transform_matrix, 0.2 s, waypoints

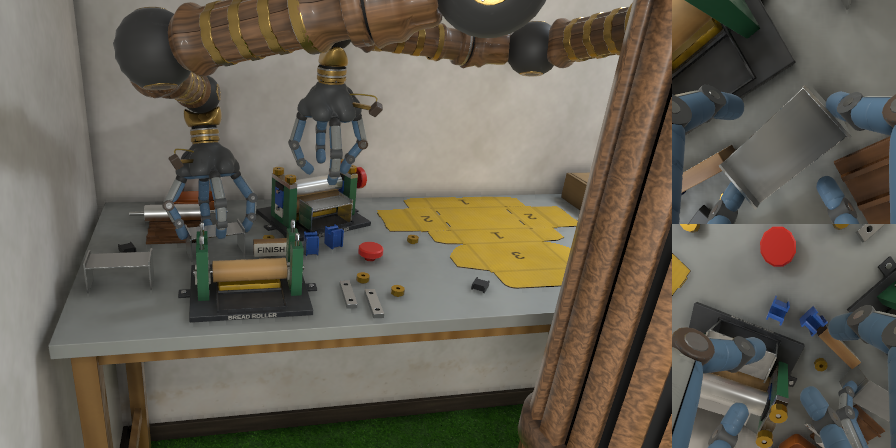R 616 216 189, 0 -1 -100, 17 99 -1, 54, tips 0 -37 179, 67 0 178, 0 37 179, -67 0 179. L 639 456 57, -34 -1 -94, -5 100 0, 112, tips 0 65 179, 62 0 179, 0 -67 179, -62 0 179. Base. Camera -489 649 594, 84 -35 -41, -36 -93 6
right matrix: -0.985 0.170 0.004 0.616 0.170 0.985 -0.006 0.216 -0.005 -0.005 -1.000 0.189; gripper: 0.054; thumb: 0.000 -0.037 0.179; index: 0.067 0.000 0.178; middle: 0.000 0.037 0.179; ring: -0.067 0.000 0.179
left matrix: -0.938 -0.047 -0.344 0.639 -0.046 0.999 -0.013 0.456 0.344 0.004 -0.939 0.057; gripper: 0.112; thumb: 0.000 0.065 0.179; index: 0.062 0.000 0.179; middle: 0.000 -0.067 0.179; ring: -0.062 0.000 0.179
base: 0.000 0.000 0.000

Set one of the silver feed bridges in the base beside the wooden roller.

right gripper: 0.055; index: 0.068 0.000 0.179; middle: 0.000 0.038 0.179; ring: -0.068 0.000 0.179
left matrix: -0.938 -0.047 -0.345 0.639 -0.046 0.999 -0.013 0.456 0.345 0.004 -0.939 0.057; gripper: 0.099; index: 0.055 0.000 0.179; middle: 0.000 -0.066 0.179; ring: -0.056 0.000 0.179
